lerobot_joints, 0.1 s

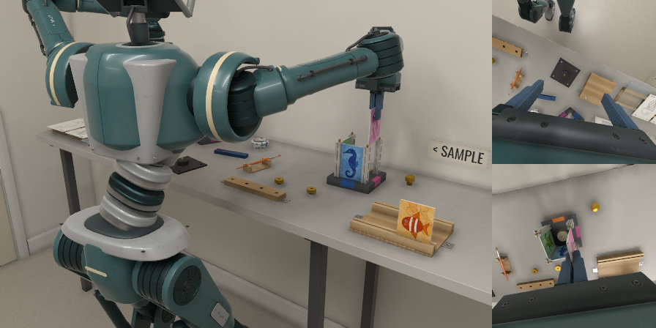R joints 110 47 -111 68 -76 90 25, 553 -370 214, 0 -1 -100, -11 -99 1, 2. L joints -24 130 38 118 126 -80 46, 367 255 285, 0 0 -100, 0 100 0, 110. Torso joints 374. Base. Camera -747 -707 562, 81 47 -35, 50 -87 -1
{"right_j1.pos": 110.0, "right_j2.pos": 47.5, "right_j3.pos": -110.7, "right_j4.pos": 68.4, "right_j5.pos": -76.1, "right_j6.pos": 89.8, "right_j7.pos": 25.0, "right_grip.pos": 2, "left_j1.pos": -23.6, "left_j2.pos": 130.4, "left_j3.pos": 37.7, "left_j4.pos": 117.9, "left_j5.pos": 125.8, "left_j6.pos": -79.6, "left_j7.pos": 46.0, "left_grip.pos": 100, "t1.pos": 374.3, "forward.pos": 0.0, "left.pos": 0.0, "turn_left.pos": 0.0}

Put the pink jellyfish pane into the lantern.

{"right_j1.pos": 109.0, "right_j2.pos": 47.7, "right_j3.pos": -110.8, "right_j4.pos": 69.0, "right_j5.pos": -76.5, "right_j6.pos": 88.7, "right_j7.pos": 25.3, "right_grip.pos": 0, "left_j1.pos": -23.6, "left_j2.pos": 130.4, "left_j3.pos": 37.7, "left_j4.pos": 117.9, "left_j5.pos": 125.8, "left_j6.pos": -79.5, "left_j7.pos": 46.0, "left_grip.pos": 100, "t1.pos": 374.4, "forward.pos": 0.0, "left.pos": 0.0, "turn_left.pos": 0.0}
